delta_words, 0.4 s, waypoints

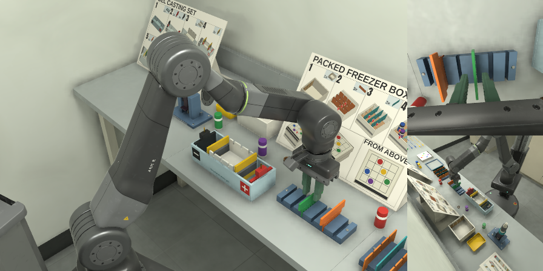R 227 835 837, 0 100 -1, -65 0 76, 24. Camera 906, -4 60 80, 100 6 0

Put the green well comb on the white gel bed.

R down 14
